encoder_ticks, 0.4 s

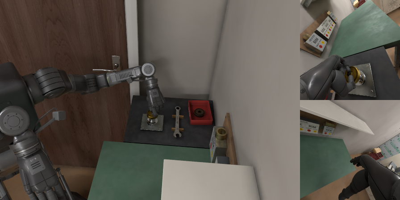R joints 117 6 -88 95 -100 91 -92, 427 83 378, 0 0 -100, 100 0 0, 96, tips 15 -12 123, 21 106 124, 4 106 125, -13 107 122, -28 104 102. L joints -38 35 76 87 83 -93 -68, 94 645 72, 0 0 -100, -96 28 0, 5, tips 18 -33 106, 18 -60 107, 7 -45 63, -10 -42 56, -22 -41 51. Torso joints 365. Base. Camera 884 71 1059, -60 42 -68, 57 82 0
3378,2115,1042,3125,909,3088,1006,96,15,-12,123,21,106,124,4,106,125,-13,107,122,-28,104,102,1616,2448,2918,3043,2990,988,1271,5,18,-33,106,18,-60,107,7,-45,63,-10,-42,56,-22,-41,51,365,0,0,2048

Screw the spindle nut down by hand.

3379,2117,1043,3126,910,3088,1005,96,15,-12,123,21,106,124,4,106,125,-13,107,122,-28,104,102,1532,2670,2747,2835,3161,829,757,0,18,-37,104,19,-54,105,7,-44,63,-10,-42,56,-21,-41,51,364,0,0,2048
